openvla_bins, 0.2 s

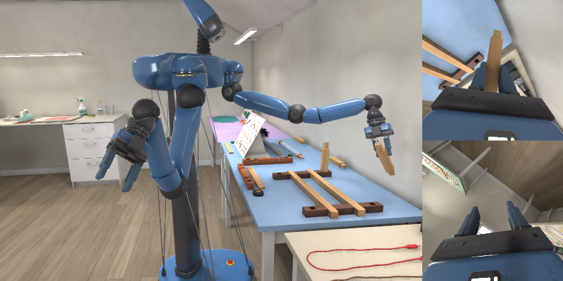R -232 96 647, -20 80 -56, 70 52 49, 60. L 725 56 1130, 14 98 -14, 71 -20 -68, 29. Base. Camera 1371, -3 -97 -23

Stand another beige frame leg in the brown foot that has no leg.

128 128 128 128 128 128 164 124 132 125 122 119 132 0 128 128 128
